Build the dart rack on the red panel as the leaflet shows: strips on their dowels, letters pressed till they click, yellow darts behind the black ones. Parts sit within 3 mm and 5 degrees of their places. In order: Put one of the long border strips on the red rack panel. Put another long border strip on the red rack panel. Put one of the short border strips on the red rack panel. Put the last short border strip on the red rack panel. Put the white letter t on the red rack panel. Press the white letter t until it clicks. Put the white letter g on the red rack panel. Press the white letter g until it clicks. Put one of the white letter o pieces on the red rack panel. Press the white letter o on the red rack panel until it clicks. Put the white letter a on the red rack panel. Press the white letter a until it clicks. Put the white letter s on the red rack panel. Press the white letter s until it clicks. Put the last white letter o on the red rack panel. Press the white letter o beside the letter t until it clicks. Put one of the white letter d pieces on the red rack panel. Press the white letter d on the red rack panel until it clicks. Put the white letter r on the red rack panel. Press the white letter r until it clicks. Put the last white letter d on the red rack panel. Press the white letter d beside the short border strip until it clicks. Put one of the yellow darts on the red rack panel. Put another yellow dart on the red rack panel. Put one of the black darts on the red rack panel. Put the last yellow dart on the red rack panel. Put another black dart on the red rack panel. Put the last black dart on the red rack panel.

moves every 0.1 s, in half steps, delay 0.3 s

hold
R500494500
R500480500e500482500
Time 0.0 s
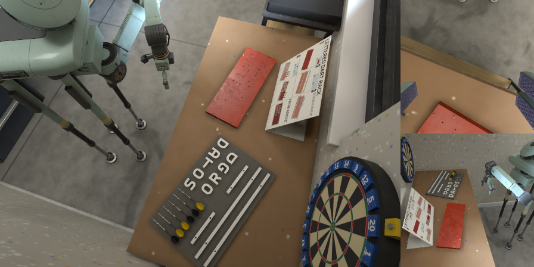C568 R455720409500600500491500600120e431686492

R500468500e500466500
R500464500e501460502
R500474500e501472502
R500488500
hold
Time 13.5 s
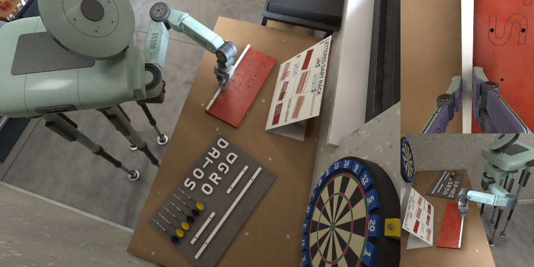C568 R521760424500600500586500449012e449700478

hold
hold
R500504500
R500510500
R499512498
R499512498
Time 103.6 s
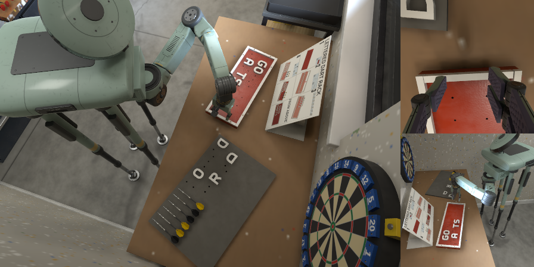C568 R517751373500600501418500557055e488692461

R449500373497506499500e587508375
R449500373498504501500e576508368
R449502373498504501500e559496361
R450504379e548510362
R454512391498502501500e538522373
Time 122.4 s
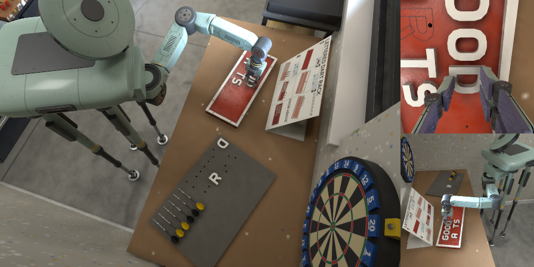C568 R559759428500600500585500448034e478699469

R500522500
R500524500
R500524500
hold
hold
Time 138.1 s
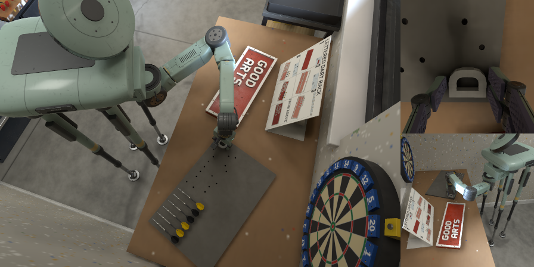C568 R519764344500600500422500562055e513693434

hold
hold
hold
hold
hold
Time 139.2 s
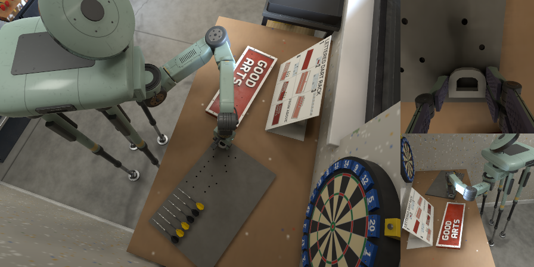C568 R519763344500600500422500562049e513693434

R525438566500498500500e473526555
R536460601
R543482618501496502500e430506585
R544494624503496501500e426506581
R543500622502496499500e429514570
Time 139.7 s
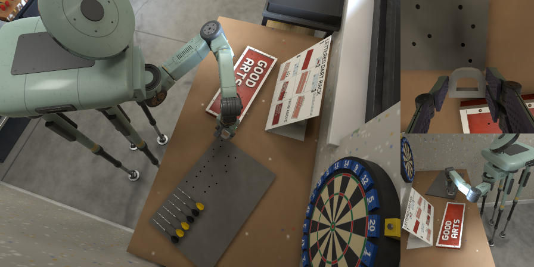C568 R521748351500600499422501562049e508693441

R545500626502496499500
R546500623502496499500
R545502621502496499500
R546502623502496499500
R545502621502496499500e451502527
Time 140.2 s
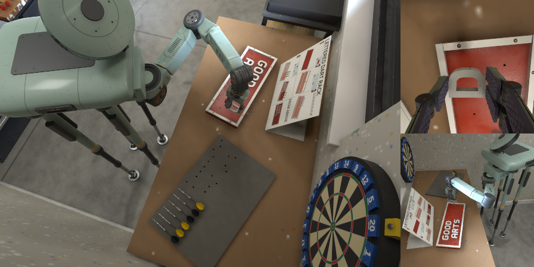C568 R534746386500600499419500559049e489697461

R546500623503496501500e457496521
R543500622502494499500e466502516
R543500622
R546502623502496499500
R546502623502496499500e488478499
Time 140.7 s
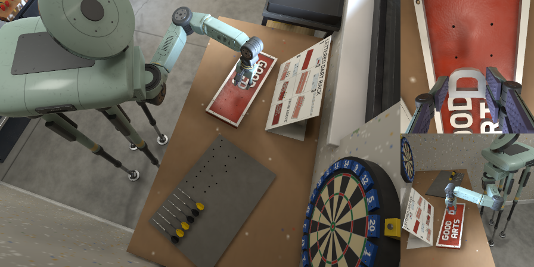C568 R545746415500600499418500557049e475701471

R545502621502496499500e495474496
R545504621504496498500
R545514617
R539532602502498499500
R531542579502498499500
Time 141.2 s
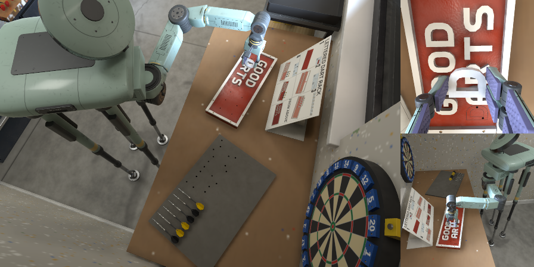C568 R558746451500600499415500553049e471699472

R522546554
R515542535
R509526516
hold
R502500499
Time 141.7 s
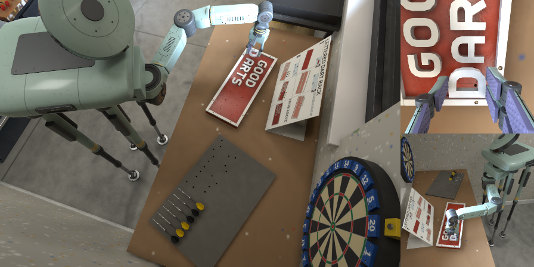C568 R566755472500600499414500552049e476704471

hold
R500502500
R499510498500498500500
R499516498
R500518500
R500518500
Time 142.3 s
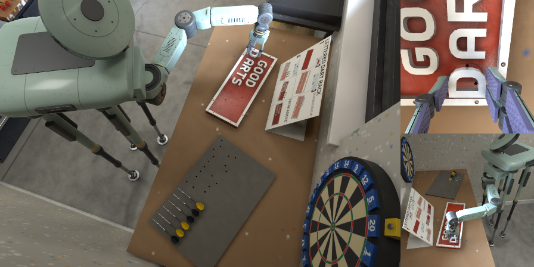C568 R566757474500600500415500552049e477706471

R500516500
R500512500500500500510
R500504500500500500506
hold
hold
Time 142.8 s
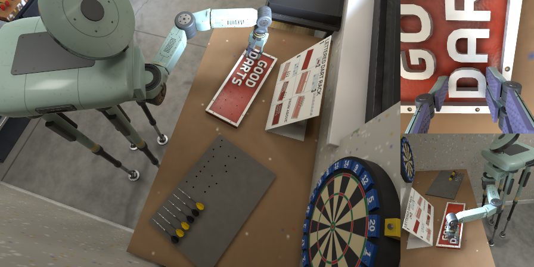C568 R566761473500600500414500551049e476708472

hold
R500490500
R500482500
R500484500
hold
hold
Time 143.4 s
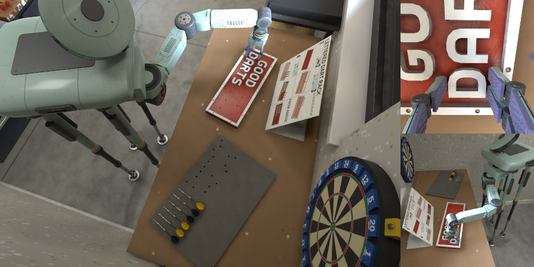C568 R566761473500600500414500551055e476708472

R500502500500500500479
R500500500
hold
hold
hold
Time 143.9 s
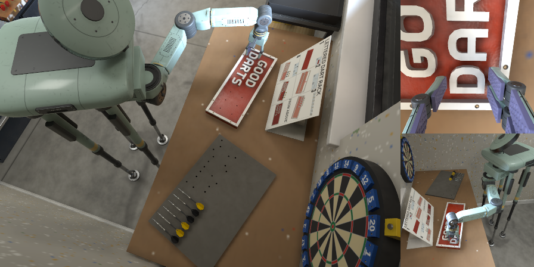C568 R566759473500600500414500551055e476707472

hold
R500502500
R500506500
R500514500
R500518500
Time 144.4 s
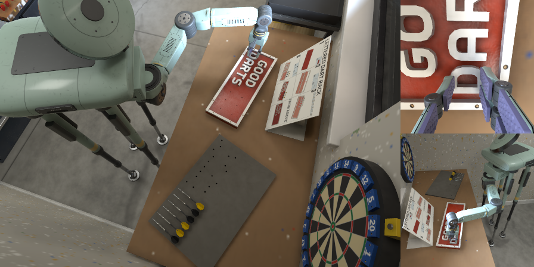C568 R566759473500600500414500551034e476707472

R500524500
R500526500
hold
hold
R500504500
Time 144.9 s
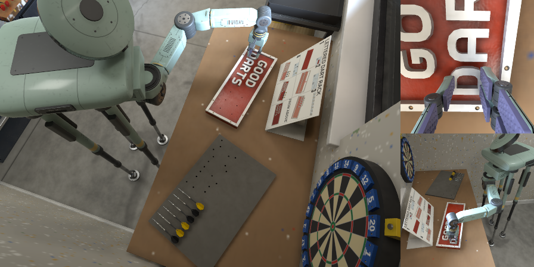C568 R566760473501600500414500551034e476708472

R498482496498500501490
R489458476500498500490
R478444451500494500484
R463458420500488500500
R454480398500482500500
R449494384500480500500
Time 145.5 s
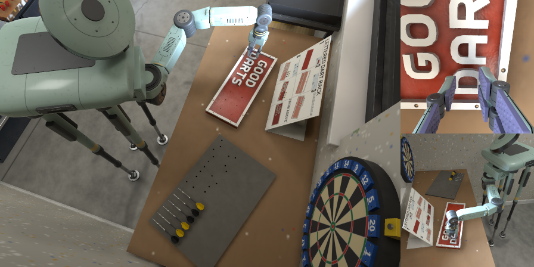C568 R565755470500600500414500550027e475706472

R448498383500478500500
R446500384500476500500
R445500382500474500500
R447500381500474500500
R447500381499472503500
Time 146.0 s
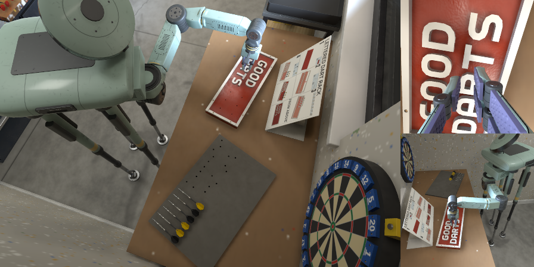C568 R554751446501600501407501537018e468700473

R448500383499472503500
R447500381500470500500
R448500383500470500500
R447500381498470501500e558496469
R448500383501470502500e566500467
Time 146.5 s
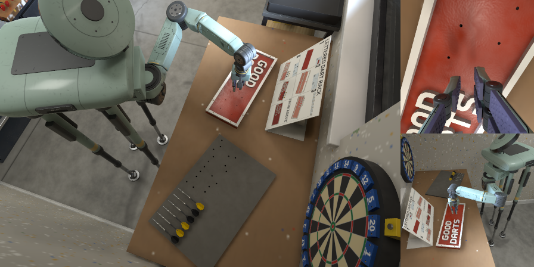C568 R538751411501600504401500511018e470693471

R448500383501470502500e577502454
R447500381500468500500e582498442
R449500384500468500500e586506435
R448500383498468501500e587504421
R447500381499470503500e587508409
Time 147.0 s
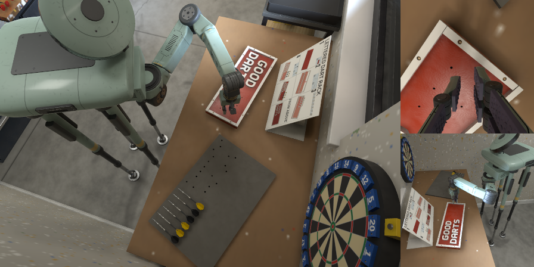C568 R524751380500600506401501483018e485689461

R447500381501470502500e583504398
R448500383500470500500e572496389
R447500381500470500500e569506383
R448500383499472503500e556502376
R448500383499474503500e549512371
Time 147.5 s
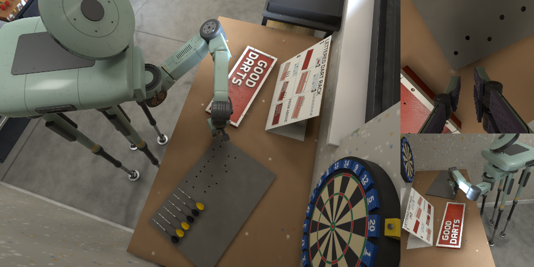C568 R511751353498600506409500459018e508690439

R448500383500474500500e538512368
R448500383500474500500e521500370
R448500383498476501500e504488373
R448500383498478501500e499500376
R451504388498480501500e498528374
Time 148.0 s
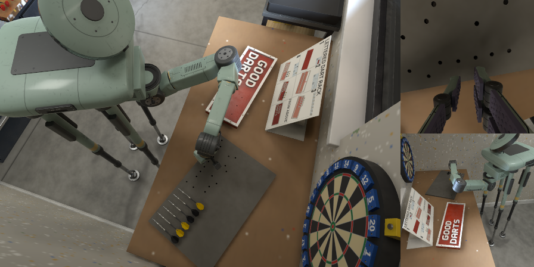C568 R495751318495600507424501435018e522691405

R456510399498484501500e493528390
R465516414498488501500e485514413
R474520435e485510435
R481522453497498499500
R492514477
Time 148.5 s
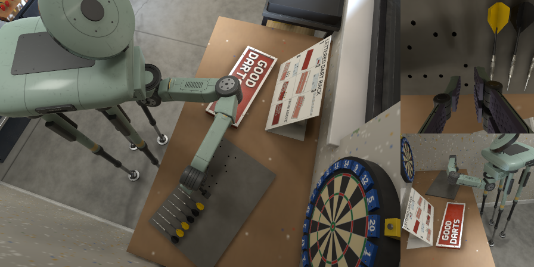C568 R483752292493600507436501424018e522693372

hold
R502500499
hold
hold
hold
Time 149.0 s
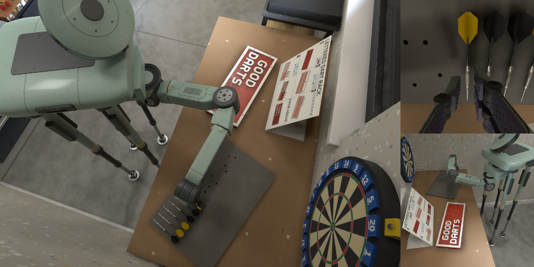C568 R479756282493600506438500422018e519695361

R500522500
R500544500
R500542500
R500524500
R500512500
R500508500
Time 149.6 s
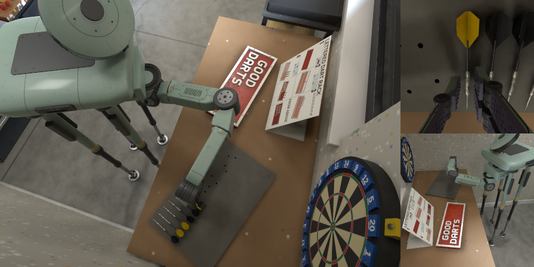C568 R479760282493600506438500422018e520697361

hold
hold
R500500500500500500482
hold
hold
hold
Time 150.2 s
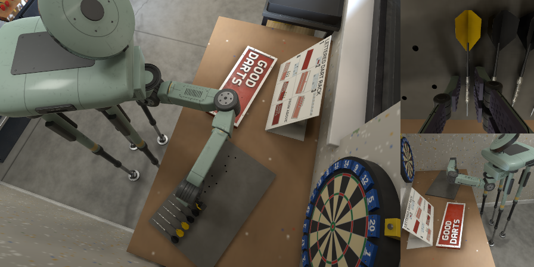C568 R479764282493600506438500422018e520699361

hold
hold
hold
hold
hold
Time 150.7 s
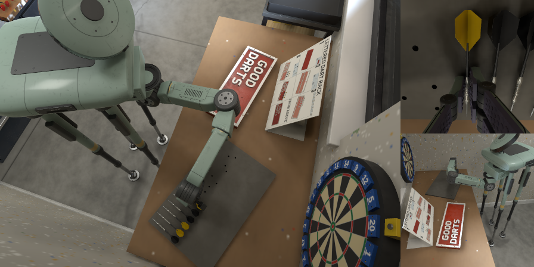C568 R479764282493600506438500422006e520699361

hold
R500480500
R503460501
R522440504
R549432510
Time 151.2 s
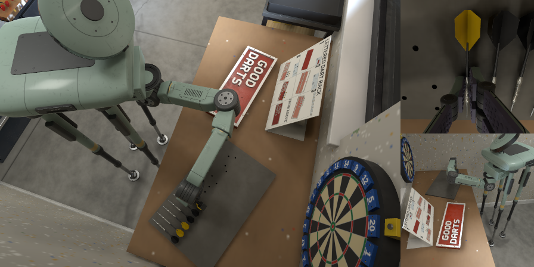C568 R479764282493600505438500422005e520699361

R575434525
R594442543
R602462558498500496500
R603482569494500489500e516500596
R604500575487500480500
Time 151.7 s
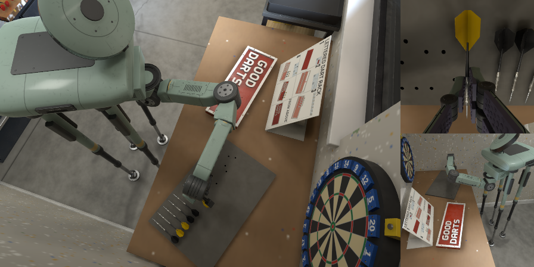C568 R488749284493600505438500422005e520692367

R605508577478500471500
R603512576471500463500
R603510576468502458500
R605510577465502456500
R600510576463502456500e460550653
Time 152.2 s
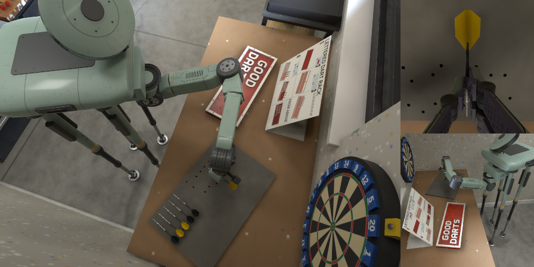C568 R516745302506600495438500422005e523692395

R590508579463508456500e445570655
R581504583463516456500
R561496592461520457500
R542490602458522461500
R515484608459526466500
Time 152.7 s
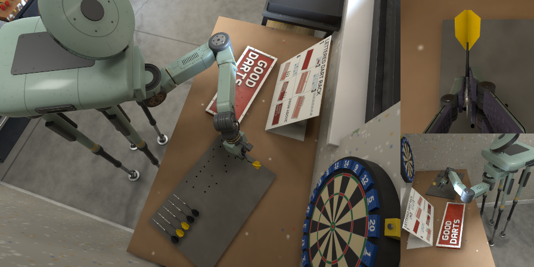C568 R542748322542583464435499424005e514702435

R495480609460528467500e317592608
R483478595465524473500
R482478585472520481500e366552543
R481480578475518487500e390596512
R473478589475522488500e400642484
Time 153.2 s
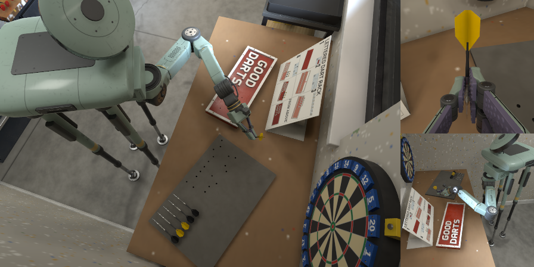C568 R551745349553547429420499440005e477730472

R464474606478528489500e414648463
R456474612485532494500
R451482611493532499500
R451512577498526501500
R455542534501522502500
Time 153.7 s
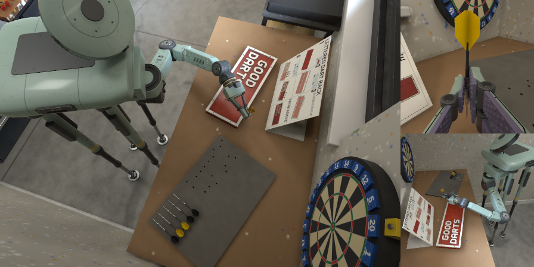C568 R545739371545523414412499453005e446757474

R468552499501516502500
R480544484
R490528481
R496514488
R498506496
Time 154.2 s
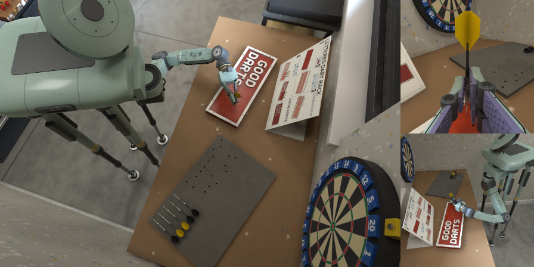C568 R533743390526517405404500474005e437768468

R499502498
hold
hold
hold
Re497482511
Re493460524
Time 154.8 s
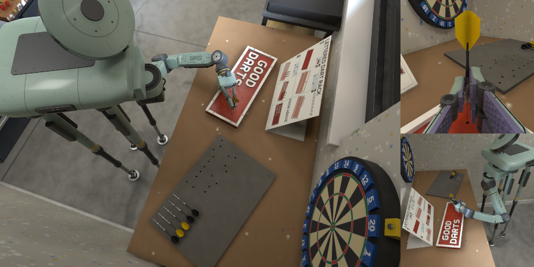C568 R532747387524518405403499475005e436770467

Re491446530
Re489448526
hold
Re497486506
hold
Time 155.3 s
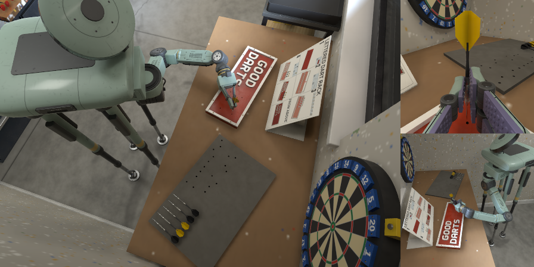C568 R532747387524518405403499475005e435763471

hold
hold
R498502501493502499500
R498504501487502498500
R499508503490500499500
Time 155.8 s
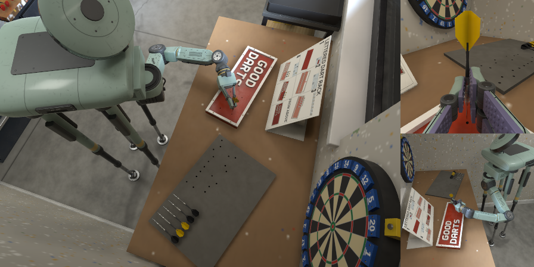C568 R532747387524518405403499475005e434759473

R499510503
R500512500
R500512500
R500510500
R500508500
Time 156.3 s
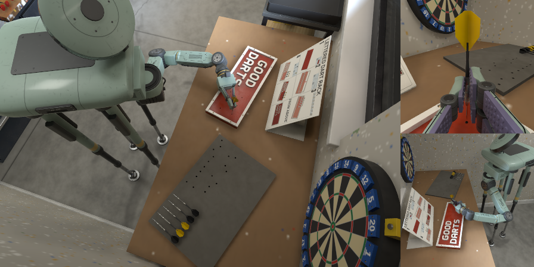C568 R531748388524512404403499476005e433764470

R500508500
R500508500
R500508500
R503508501
R503510501
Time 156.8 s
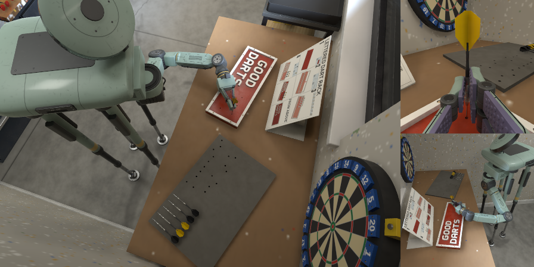C568 R531751388524512404403499476005e432765470

R503510501
R501508502
R501506502
R501506502
hold
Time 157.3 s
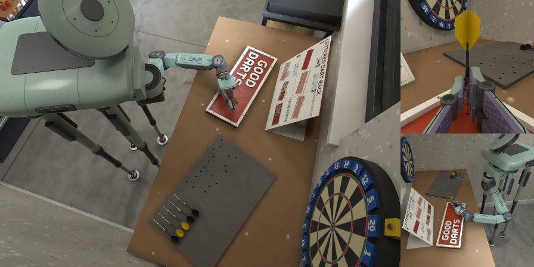C568 R532753387524512404403498476005e432766469

hold
R501498502
R503496501
hold
R501498502
R501502502
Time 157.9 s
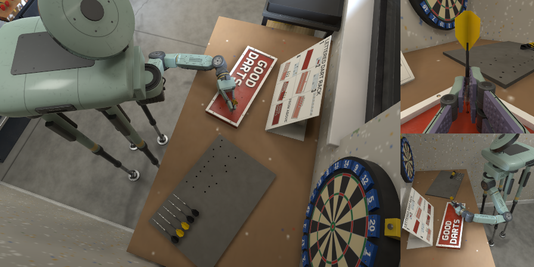C568 R532754388524511404403498476005e432767469

R501504502
hold
hold
R501502502502500499512
hold
